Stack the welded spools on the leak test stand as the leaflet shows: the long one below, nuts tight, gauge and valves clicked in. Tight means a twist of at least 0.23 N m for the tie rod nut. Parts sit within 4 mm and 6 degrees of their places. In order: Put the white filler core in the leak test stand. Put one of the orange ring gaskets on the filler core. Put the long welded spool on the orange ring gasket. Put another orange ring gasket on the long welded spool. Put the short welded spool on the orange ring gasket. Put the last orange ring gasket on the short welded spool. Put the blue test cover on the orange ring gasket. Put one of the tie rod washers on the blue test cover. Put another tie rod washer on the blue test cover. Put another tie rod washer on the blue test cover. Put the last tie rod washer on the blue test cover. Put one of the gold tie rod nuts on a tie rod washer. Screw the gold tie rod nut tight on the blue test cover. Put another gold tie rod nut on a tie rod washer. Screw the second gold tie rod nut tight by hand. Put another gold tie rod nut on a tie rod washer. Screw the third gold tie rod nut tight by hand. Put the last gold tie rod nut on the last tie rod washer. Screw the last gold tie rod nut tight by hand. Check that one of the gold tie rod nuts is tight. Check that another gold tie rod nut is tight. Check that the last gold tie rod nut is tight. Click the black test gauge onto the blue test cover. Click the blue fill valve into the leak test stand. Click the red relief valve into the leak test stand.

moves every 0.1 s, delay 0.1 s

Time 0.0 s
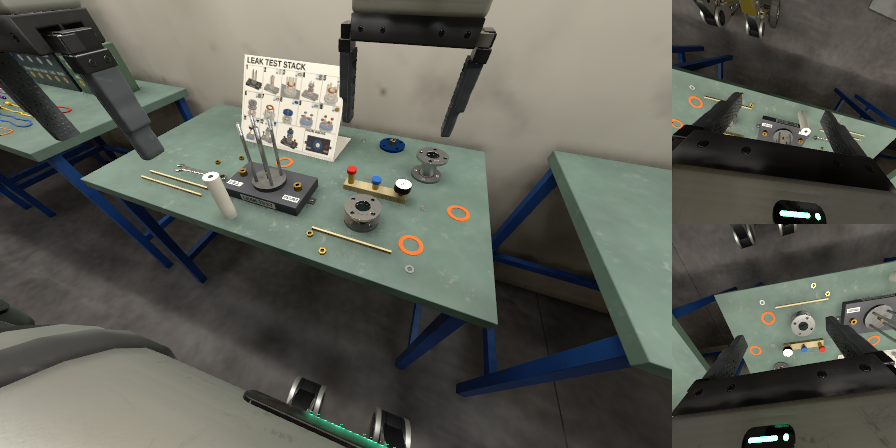C549 R518534319500600500405500530110e575504282 L440532303500600500405500530110e384495262 E518549

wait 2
L499500500500498500500
L498500501500496499500
L497501502501493498500
L496501503501491498500
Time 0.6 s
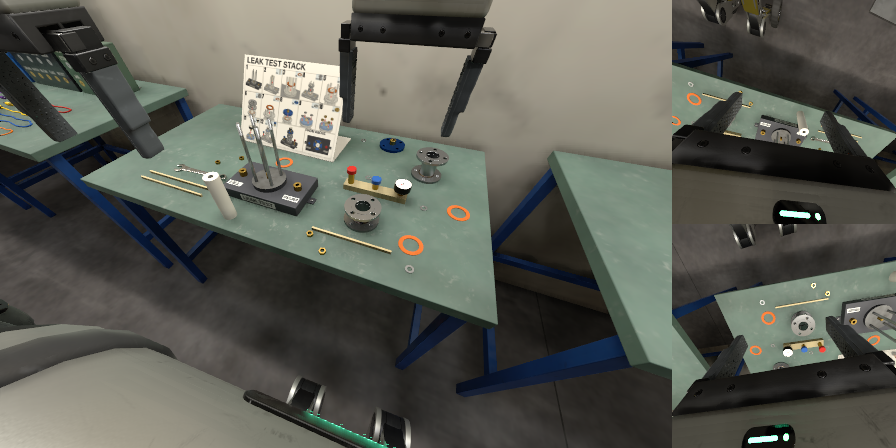C549 R518534319500600500405500530110e575504282 L440532303501600500403501526110e384496262 E518549

L495501504501488497500
L493502505500485496500e495507494
L492502505500483496500e495508493
L492502506500481495500
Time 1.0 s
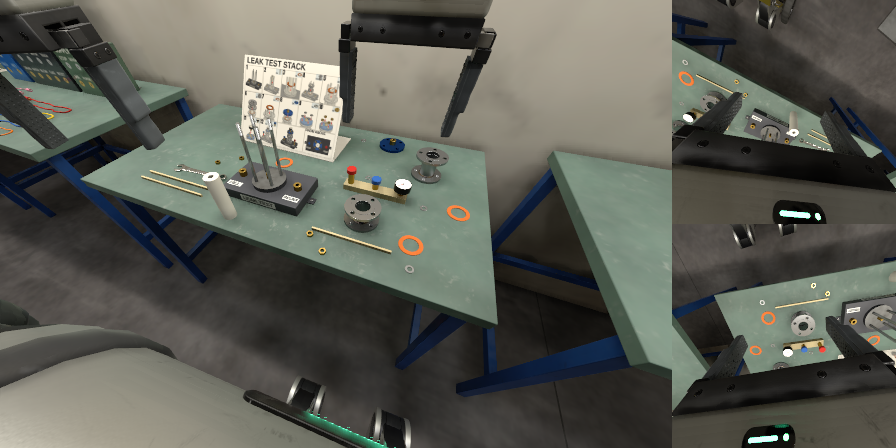C549 R518534319500600500405500530110e575504282 L437533305506600502400506506110e382499260 E518549

L492504507500480494500
L492505507500478494500
L492505507499476494500e494516497
L493506508498475493500e494518500
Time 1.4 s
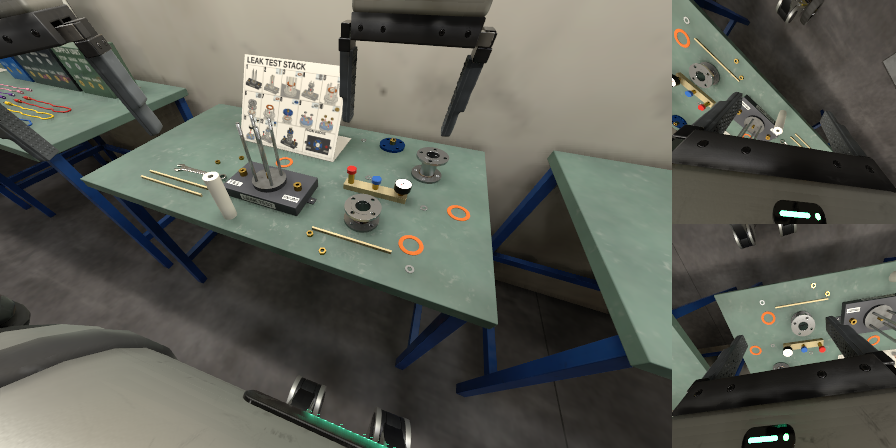C549 R518534319500600500405500530110e575504282 L434534308514599505405515474110e379505257 E518549

L494508510497474493500e494519501
L495509510496474492500e495520502
L496509511495473492500e496520504
L498509512494473492500e497520507
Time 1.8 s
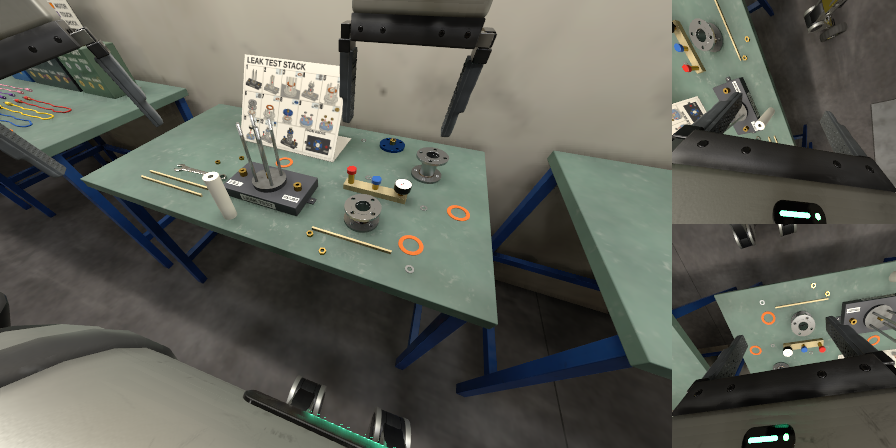C549 R518534319500600500405500530110e575504282 L431538312524597507425523438110e376513258 E518549

L500510513493473493500e498518509
L502510513493473493500e499518510
L504510513492473494500e500517512
L506509514492473495500e501515515
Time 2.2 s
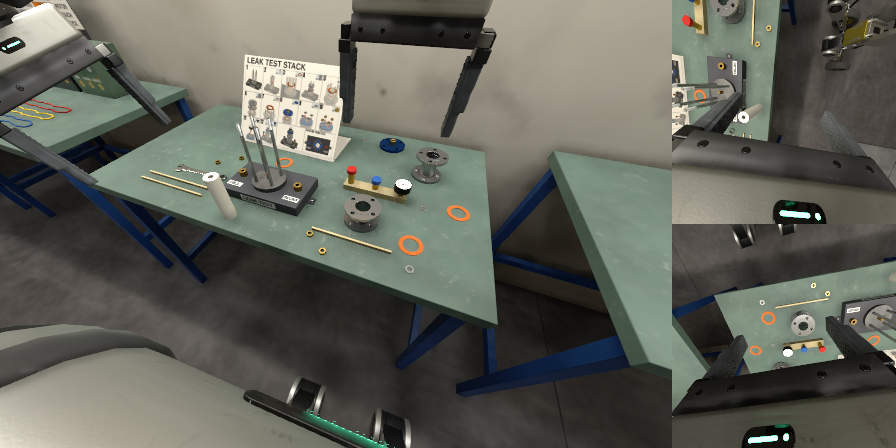C549 R518534319500600500405500530110e575504282 L431542318531595509460521411110e375522261 E518549

L507509515491474495500e501513515
L508507515491475496500e502509515
L509507515492474497500e503506516
L510506515492474498500e504504516
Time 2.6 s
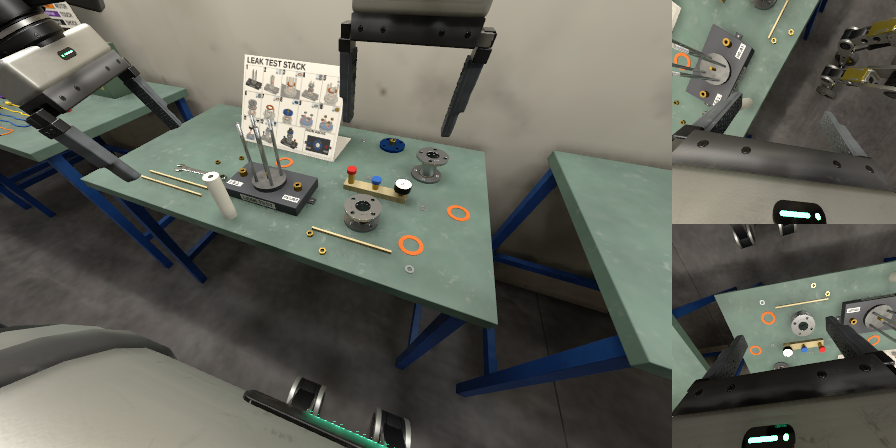C549 R518534319500600500405500530110e575504282 L434546325534593509500510400110e376527268 E518549

L509504515492475499500
L509503515493476500500
L508502514494476500500e506498515
L507501513495476501500e507497514
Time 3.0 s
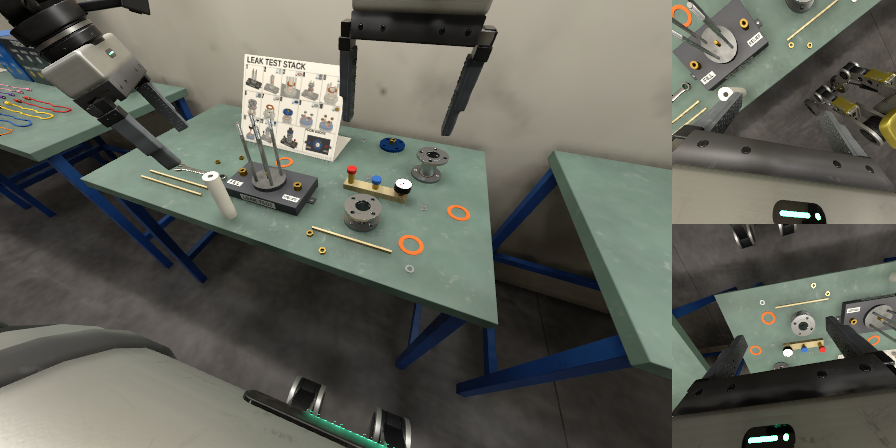C549 R518534319500600500405500530110e575504282 L438548332532594511537498407110e379528276 E518549

Re501499499 L505500513495476502500e505490511
L503498513496476502500e506488508
L501496515497472503500e507484509
L500495516497470503500e506482508
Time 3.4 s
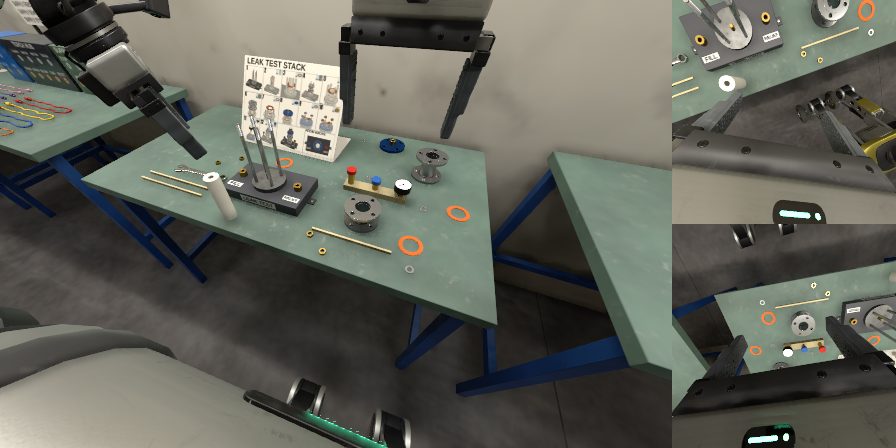C549 R518534319500600500405500530110e575504282 L441548336526595514563494423110e381527281 E518549

L498494515498471503500e506482507
L496494511500477503500e504487504
L495496509501481503500e503488502
L495495508501482502500e502490501
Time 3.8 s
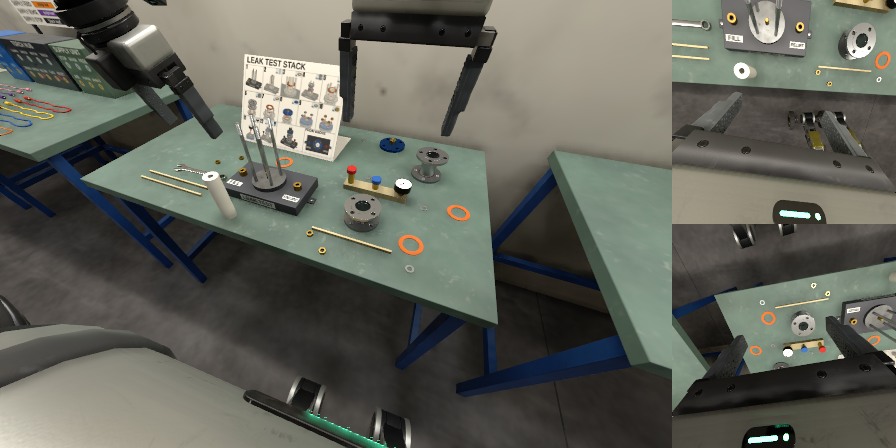C549 R518534319500600500405500530110e575504282 L439545342515597520588496453110e383520284 E518549

L495494507501484501500e503490501
L494495507501485501500e502491500
L494495506502487501500e502492500
L495496504502490502500e501493499
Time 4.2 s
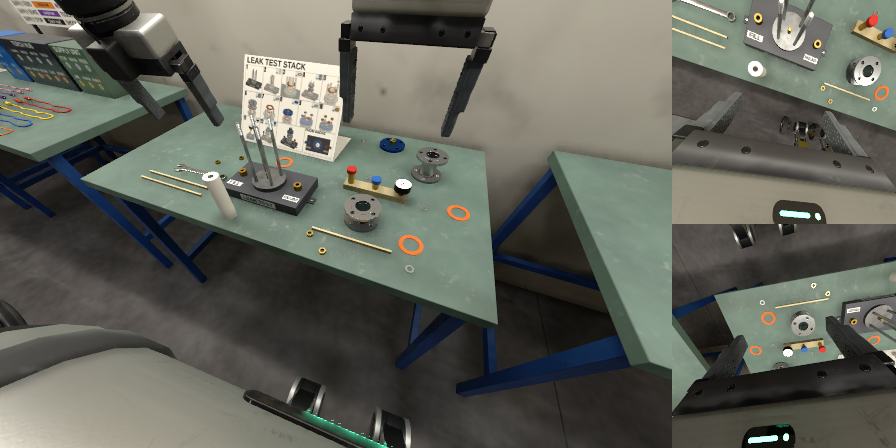C549 R518534319500600500405500530110e575504282 L437543346507597525598498479110e385514284 E518549

L496497503501492501500e501494499
L497498503501493501500e500497499
L498498502501496500500
L499499500500498500500
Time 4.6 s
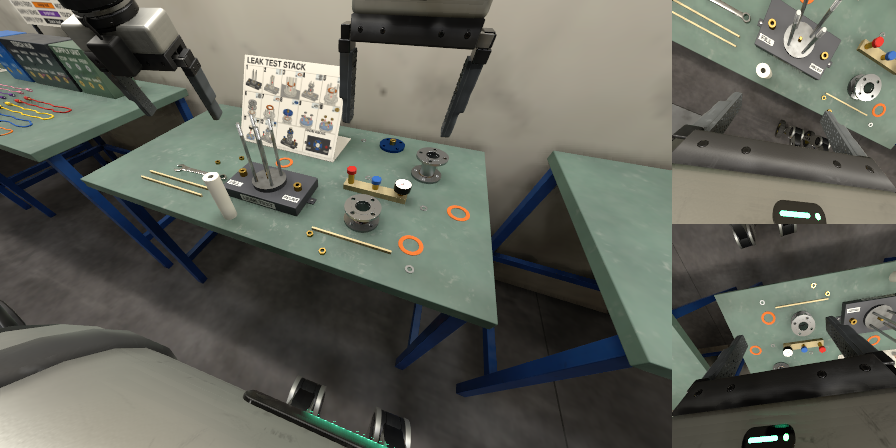C549 R518534319500600500405500530110e575504282 L435542347503596527599500489110e385513284 E518549

hold
hold
E499500
E484497
E459493
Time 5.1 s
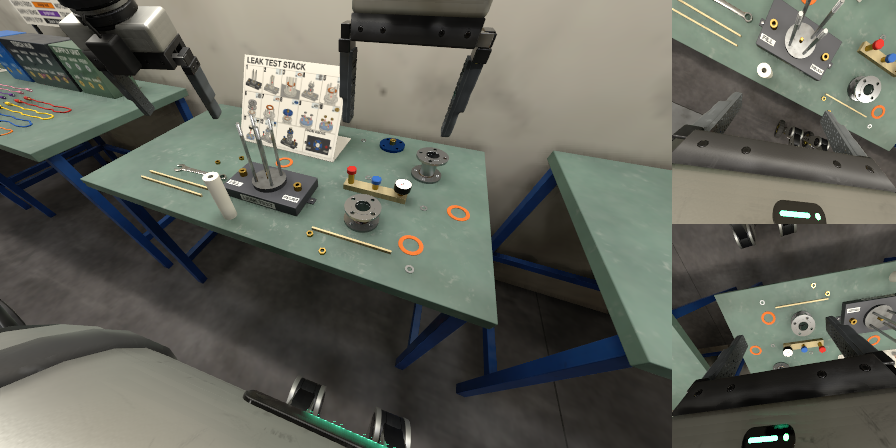C549 R518534319500600500405500530110e575504282 L435542347503596527599500490110e385513284 E518549

E437490
E432489
E449492
hold
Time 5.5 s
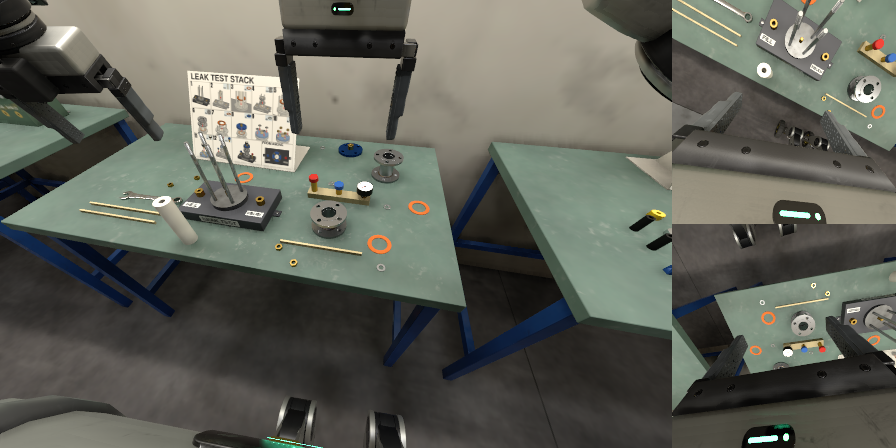C547 R495535320500600500400500505110e560505298 L408543326496596527599500515110e375513253 E504546

hold
hold
hold
hold
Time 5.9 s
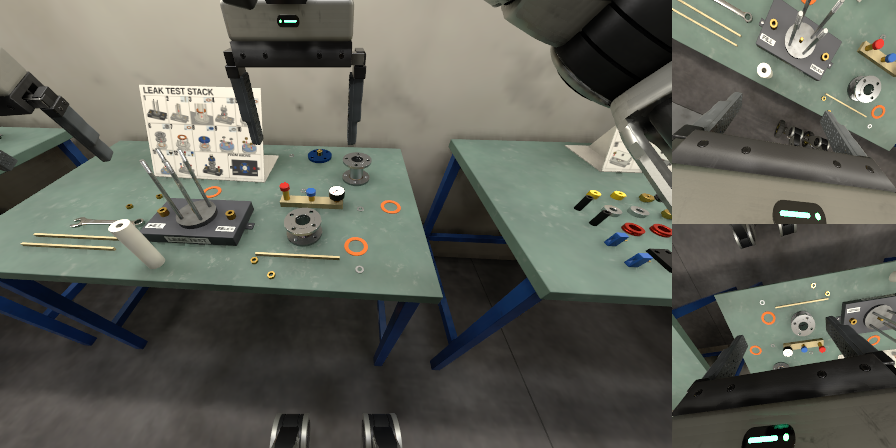C546 R489535319500600500400500499110e555505302 L402543320494596527598500521110e374514245 E500546

hold
R509499500500496500500e509497499
R519498500499490500500e519492496
R533496500498480500500e531488493
R543495499497470499500e539486489
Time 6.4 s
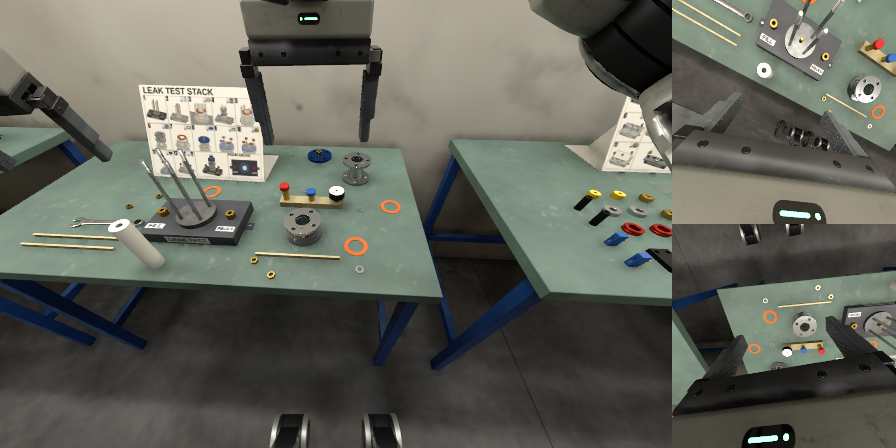C546 R495534319500600499401500488110e559503301 L402543320494596527598500521110e374514245 E500546

R549496499496463499500e541483484
R551497499496459498500e539483480
R552497499497458497500e536483478
R552499499497458497500e533486477
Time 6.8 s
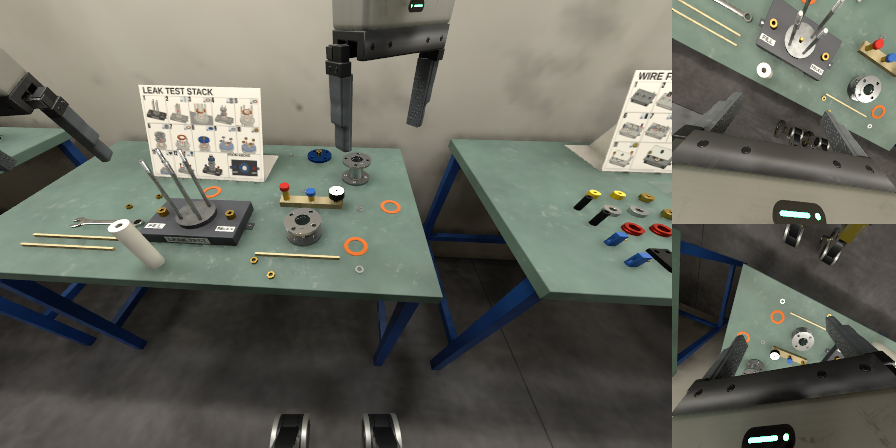C546 R520533319505600495429500430110e581495292 L402543320494596527598500521110e374514245 E500546

R551500500497458497500e532490477
R551501501498458496500e530494477
R552502501499458495500e530496476
R552503501499458495500e531501475
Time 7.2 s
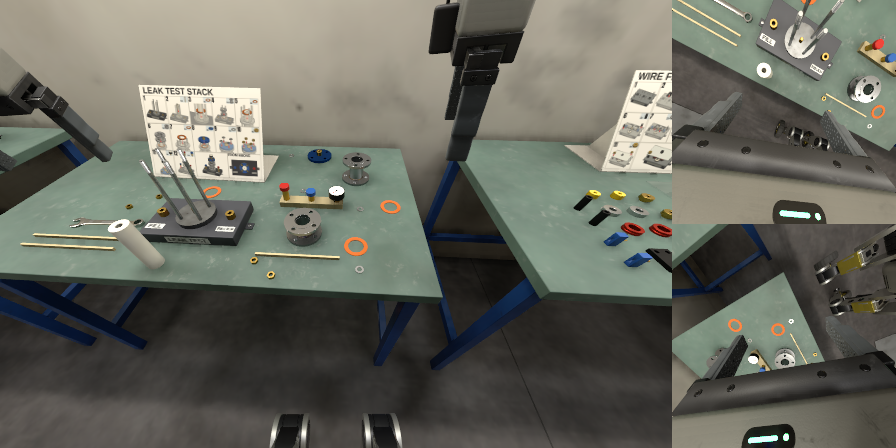C546 R540533319512599497477500403110e592492284 L402543320494596527598500521110e374514245 E500546

R551504501500458496500e533510477
R550506501501457496500e535519478
R550507502501457496500e535523476
R550508502502458496500e533526473
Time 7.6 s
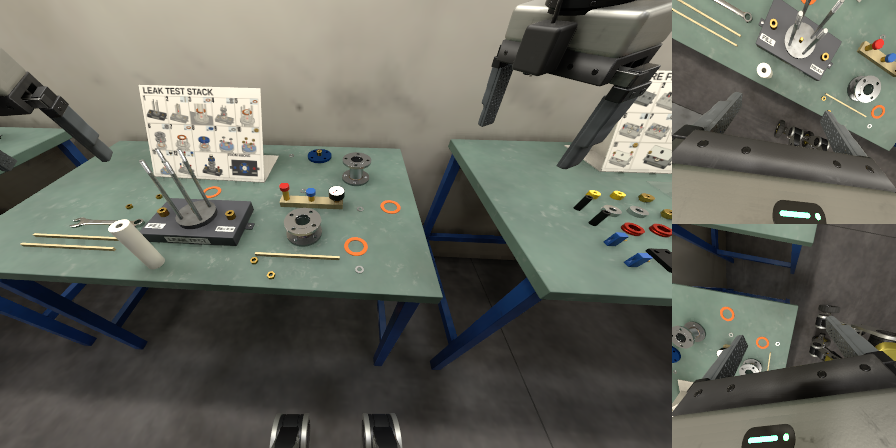C546 R563536320516598508541500409110e607496273 L402543320494596527598500521110e374514245 E500546

R549508502503458496500e531528469
R548509502503458497500e528530467
R546510502503461498500
R543511502503466498500
